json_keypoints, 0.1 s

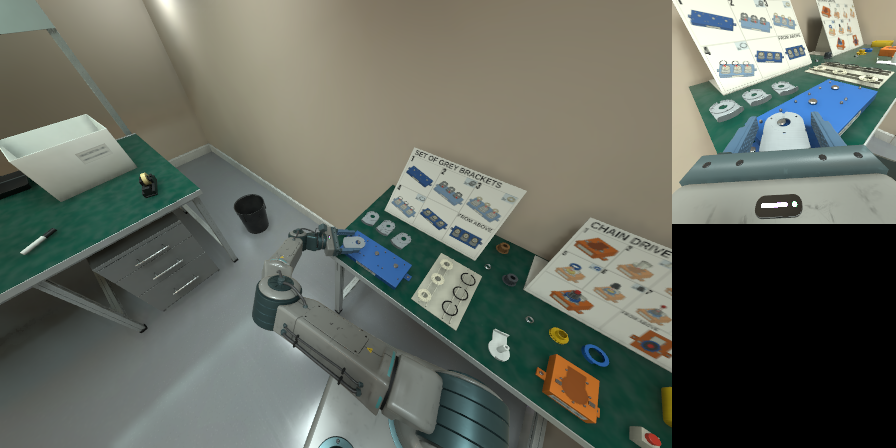R 509 318 43, 52 -83 -21, -85 -53 1, 76. Base. Camera -5 181 769, 60 25 -76, 39 -92 0
{"arm": {"points": [446.3, 417.6, 68.3, 549.3, 343.7, 42.7, 467.9, 292.7, 43.4]}, "base": [0.0, 0.0, 0.000]}

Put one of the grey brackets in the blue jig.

{"arm": {"points": [445.9, 416.6, 66.2, 548.8, 342.7, 40.5, 467.4, 291.6, 41.2]}, "base": [-0.1, 0.0, 0.000]}
